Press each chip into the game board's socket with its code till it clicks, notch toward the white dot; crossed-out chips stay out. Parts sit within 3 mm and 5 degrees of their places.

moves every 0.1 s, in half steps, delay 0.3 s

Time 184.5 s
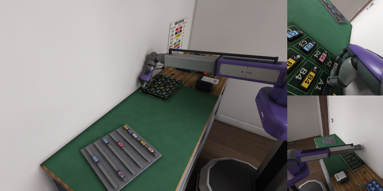C534 R509657513496600500446498416011t517525604i518569604m507533570r492529564l482531557e543603522

R473488386502558500500i500503501m499502509r499501509l500500506
R470494373502564500500t500499500i500502501m499503509r499501508l500501509
R470498373500566500500m499502507r500501505l500501505
R468498375500566502500m500501503r500501503l500502504
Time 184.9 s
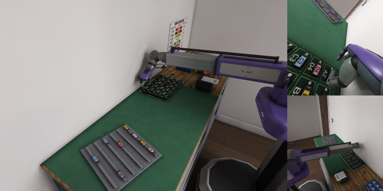C534 R505652501497600501429499429016t516522605i517573604m507534576r492529567l482531560e545599505

R468498375502566502500m500501502r500501503l500501502
R468496375502566502500m500500502l500501502
R468498373500566502500r500501503l500500502
R468498375500566502500m500500502l500500503
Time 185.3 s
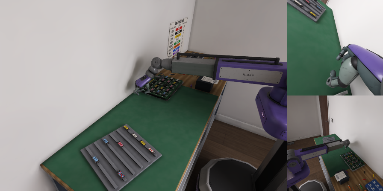C534 R498651476499600503405500468018t517522605i517574605m506536583r492530575l482532567e547598472

R468498375500566500500m500500502
R468496375500566500500
R468496377500566500500
R468498377502566500500
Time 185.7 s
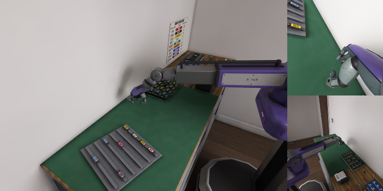C534 R491652450500600504401500514018t517522605i517574605m506536585r492531578l482532570e543598439

R471502385502562500500
R474512396500556500500
R482520426498542500500
R490522461500522500500
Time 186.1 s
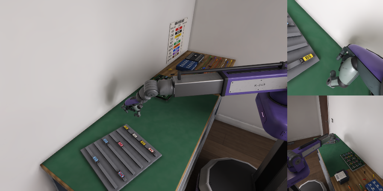C534 R484652425503600504418500557018t517522605i517574605m506536587r492531578l482532570e531599408

R499516490
hold
R502502502498500500500
R502498502
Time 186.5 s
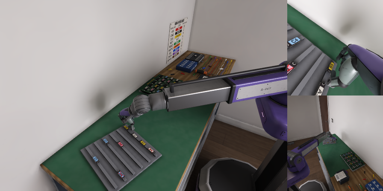C534 R480656411504600504434500575018t517522605i517574605m506536587r492531578l482532570e524602395

R502498502
hold
hold
R502498502
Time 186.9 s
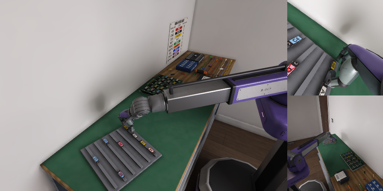C534 R480656412504600503434500575018t517522605i517574605m506536587r492531578l482532570e525603395

R502498504
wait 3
R502504498
R500510498
R500512498
R502508500t500502499i500498500
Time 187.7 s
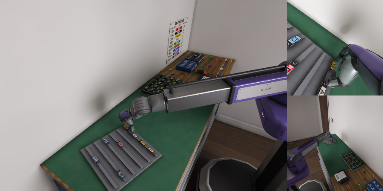C534 R480656412504600503434500575018t517522605i517574605m506536587r492531578l482532570e525603396

R502504502t500505499i500495500
Rt501505500
R502498502t501504500i501495500
Rt500501499i500498499r500500499
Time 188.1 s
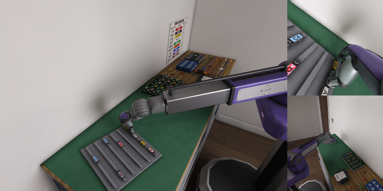C534 R480659411504600503434500575017t517523604i517573605m506536587r492531578l482532570e524605395

Rt500504498i501494497m500499497r500499496l501500498
Rt500503499i500496498m500499496l501499497
R502490502t501504499i501496499m500499496r500499496l501499497
R502478504t501505499i501495499m500499496r500499496l501499497
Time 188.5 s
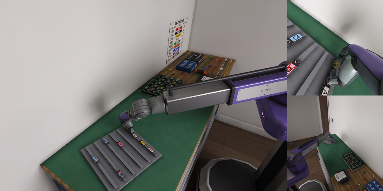C534 R480659411504600503434500575013t517525604i517570604m506536586r492531577l482532570e524605395

R507464509500502500500t500506498m500499496r500499496l501500497
R515458525500508502500i501493498r500499496
R535468562498520502500t500507497i501492497m500499497l501500498
R555482598498532502500t500508498i501491497m500499497r500500497l501500498
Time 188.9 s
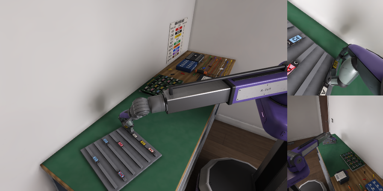C534 R481656412504600503435500576012t518525604i518570605m506534581r492530573l482531565e525602396

R568490621498538502500
R570496623498540502500t500510497i501490496m500500498r500500497l501500498
R573498627498542502500t501511496i502489495m500500498r500500497
R570498625498542500500
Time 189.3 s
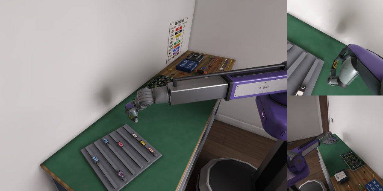C534 R490651429503600501450500587011t517525605i517569605m506533577r492529570l483531562e531598408

R570498625498540500500t501512495i502488494m500499497r499500497l501500499
R570498625498540502500
R570498623500540502500t500513495i502486494m500500497r499500496l501500498
R570498625500542502500t501514494i503486493
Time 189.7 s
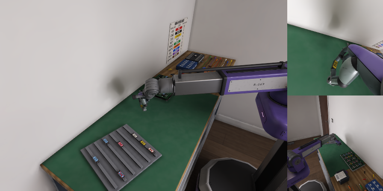C534 R505651454501600498477502597011t518526605i517569605m506533575r492529568l483531561e539598427

R571500627500542502500
R571500627500540502500i503485493m501500498r500500497l501500499
R570498623500540502500
R570498623502540502500
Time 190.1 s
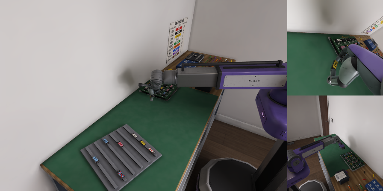C534 R519651479498600497506503600011t518526605i518569605m506533572r492529565l483531558e547598447

R570498625502542502500
R570500623502540504500
R565502613502538504500
R557504600502532502500
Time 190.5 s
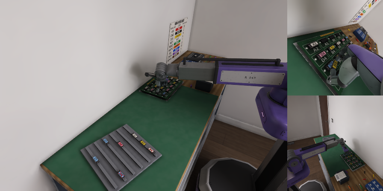C534 R533651504496600498533503594011t518526605i518569605m507533570r492529564l483531557e553598468

R536510566500522500500
R518516532
R505514509502504500500
R502510502
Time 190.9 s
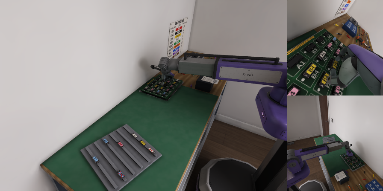C534 R545653524494600500553504584011t518526605i518569605m507533570r492529564l483531557e558599486

hold
hold
hold
hold
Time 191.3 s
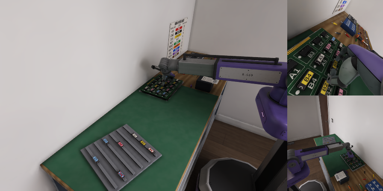C534 R545655525494600500555503583011t518526605i518569605m507533570r492529564l483531557e558601487

R502498500
hold
R502498498
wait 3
R502502500498502498500
R500506500498502496500
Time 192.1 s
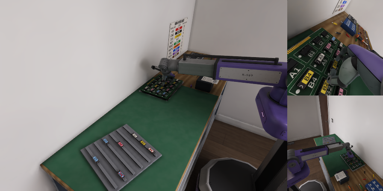C534 R545655525494600501555503584011t518526605i518569605m507533570r492529564l483531557e558601487

R500508500
R500506500
R502506500
R502508500
R502512500
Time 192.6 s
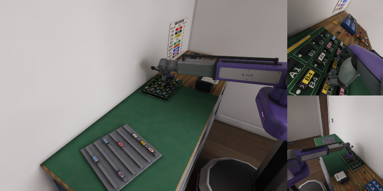C534 R545657525496600499556503583011t518526605i518569605m507533570r492529564l483531557e557602487

R502516500
R502522500
R502526500
R502526500
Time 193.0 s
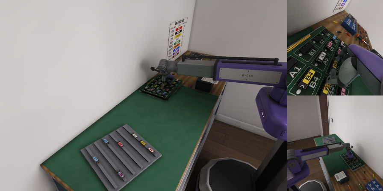C534 R545658525496600500556503583011t518525604i518569605m507533570r492529564l483531557e556603487

hold
hold
R500512500
R500500500t500511497i501490497
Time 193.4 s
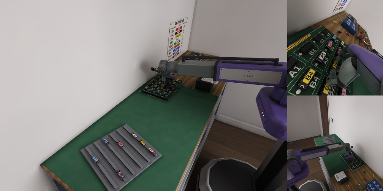C534 R545658525496600501555502583011t519525603i519569603m507533570r492529564l483531557e556604487

R500494500t500504499i500496499r500500499l501500500
R500486500498500500500t500500499i500500499r500500501l500500501
R499472490498498500500t500499499r499500500l500500501
R493460475498494498500t500498499i500501499m500500501r500500501
R477468438500486498500t499495502i499506501m499501508r500500503l500501504
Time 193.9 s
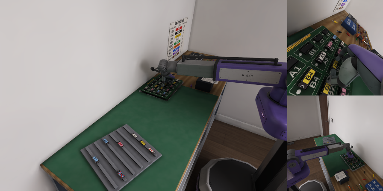C534 R545657525496600499556503583010t518526604i518569604m507533570r493529564l483531557e556603487

R461484404500478496500t499495502i499506502m499502509r499501509l500501508
R450494379500472496500i499505502m499502509l500500505
R450498375498470496500t499498501m500502508l500501507
R450498375498470496500m500502507r500501503l500501505
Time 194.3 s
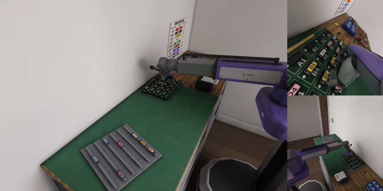C534 R540652513498600499548502588017t518521605i518573604m507534577r492529569l482531561e554598477

R450498377497470494500t499500500i499501500r500501503l500501505
R450498377497470494500r500501503l500501504
R450500377498470496500m500500501r500501502l500501502
R450498375498470496500l500500502
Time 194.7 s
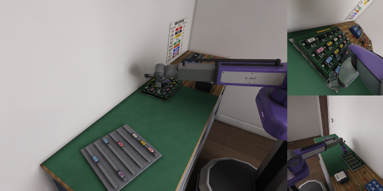C534 R529651488502600498528501596022t517519606i517576605m506536585r491530576l482532568e548598454

R450498377500470496500
R450498377500470496500l501500501
R450500377500470496500
R450498375500470496500
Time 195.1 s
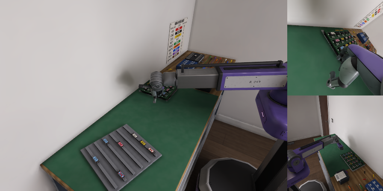C534 R518651462506600499508501600022t516520606i516576605m506536586r491531578l481532570e542598433

R450498377500470496500
R452498379500470496500
R450498377500470496500
R450498377500470496500
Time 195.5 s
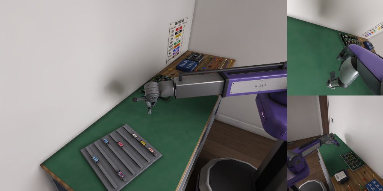C534 R508651437510600501487500599022t516520606i516576605m506536586r491531578l482532570e535598411

R452498381502472496500
R458506390502474498500
R463516404500478498500
R477522442500486498500
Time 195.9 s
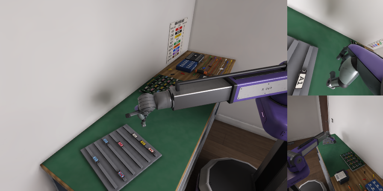C534 R497651412513599505466500594022t516520606i516576605m506536586r491531578l482532570e528598389

R492520479
R500512500
R502504502
hold
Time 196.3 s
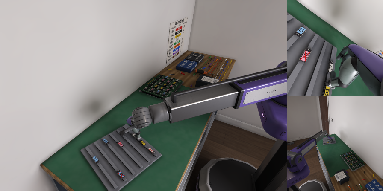C534 R491655398514599507456499590022t516520606i516576605m506536586r491531578l482532570e524602378

hold
hold
hold
R502498504
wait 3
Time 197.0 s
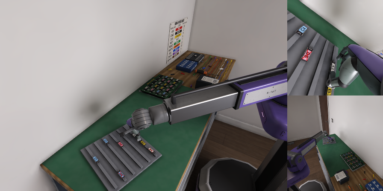C534 R491656398514599507456500590022t516520606i516576605m506536586r491531578l482532570e524603378

R502504500
R502512500
R502514500
R502510500t500501499i500498500
Rt501504498i501495500
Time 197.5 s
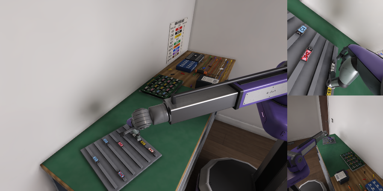C534 R491657399514599507456500590022t516520606i516576605m506536586r491531578l482532570e524604378

Rt501504499
R502500502498498500500t501505499i501495500
Rt500504500i500495500
Rt500501500i500498500
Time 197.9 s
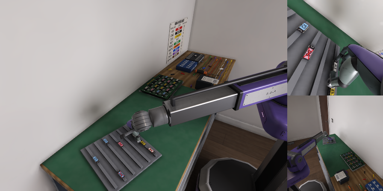C534 R491659398514599507456500590018t517522604i517573605m506536586r491531578l482532570e524605378

Rt500503499i501496499m500500499r500499499l501500499
Rm500499497r500499497l501500498
R500498500t500504499i500495499m500499496r500499496l501499497
R500490500i500495499m500499496r500499496l501499497
R502480502t500505498m500499497r500499496
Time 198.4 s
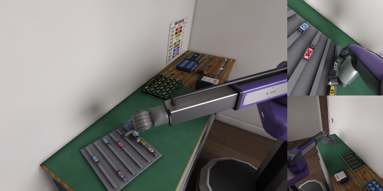C534 R491659399513599506456500590014t517524604i518571605m507536585r492531577l482532569e525605378

R505466511500496500500t500506498i501493498m500499497r500499496l501500498
R507458527500490502500
R516466569500472502500t501507498i502491497m500499497r500500497l501500498
R522480610498452502500t501508497i502491496m500499497r500500497l501500498
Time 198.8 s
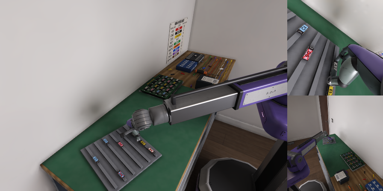C534 R491656399513599506455500589013t517525604i517571606m507534581r492530573l482531566e525602379

R529490634498442502500
R529496638496440504500t500510496i501489495m500499497r500500496l501500498
R529498638496440504500
R530498640498440504500t500511496i502488495m500500497r500500496l501500498
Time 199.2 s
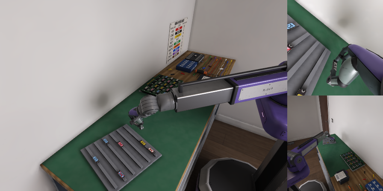C534 R495651418510599509432501573012t518525605i518570606m507533577r492530570l483531563e537598400

R528498640498440504500
R528498642496440502500t500513495i503487494m500500498r499500497l501500498
R528498640496440502500
R530498640498440502500t500514495i502485493m500500498r499500497l501500498
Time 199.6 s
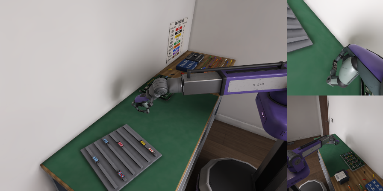C534 R501651446504599510407500538012t518525605i517570606m507533574r492529567l483531560e551598432

R530498640498440502500
R528498640496440500500m500500497r500500497
R526498642496438500500
R525498638496440500500
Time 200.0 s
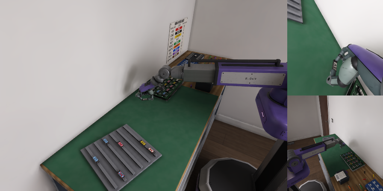C534 R507651474500600508400500497012t518525605i517570606m507533572r492529565l483531558e558598466

R528498640498438500500
R527498638498440498500
R524500628498444498500
R520504610498452498500
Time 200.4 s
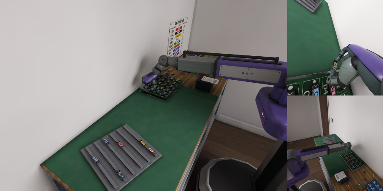C534 R512651503496600505410499456012t518525605i517570606m507533570r492529564l483531557e558599502

R514510573498468498500
R508514533500484498500
R505512508
R502508500
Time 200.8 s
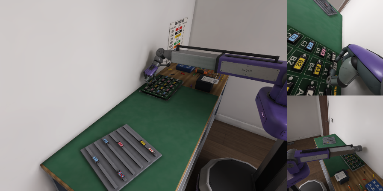C534 R516653525496600501430498429012t518525605i517570606m507533570r492529564l483531557e554600530

hold
hold
Rt499515494l501500500
hold
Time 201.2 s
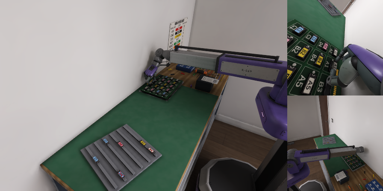C534 R517655526497600502431499427012t518525605i517570606m507533570r492529564l483531557e553602531

hold
hold
hold
R504498498
